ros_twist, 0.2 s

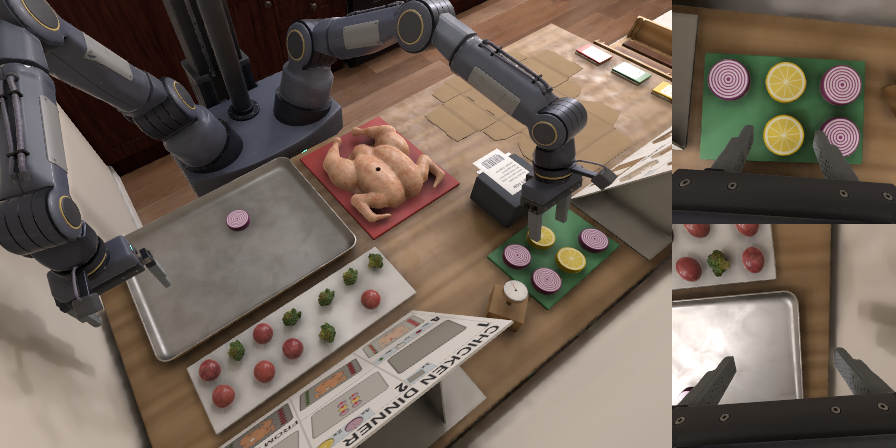R 460 -417 153, 0 0 -100, 0 -100 0, 110. L 740 316 59, 34 0 -94, 0 -100 0, 67. Base. Camera 905 -255 742, -51 28 -82, 56 83 -7

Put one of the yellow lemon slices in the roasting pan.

right_twist: {linear: {x: 0.000, y: 0.000, z: 0.000}, angular: {x: 0.00, y: 0.00, z: 0.00}}
right_gripper: {position: 0.110}
left_twist: {linear: {x: -0.002, y: 0.000, z: -0.010}, angular: {x: 0.00, y: 0.00, z: 0.00}}
left_gripper: {position: 0.067}
cmd_vel: {linear: {x: 0.000, y: 0.000}, angular: {z: 0.00}}
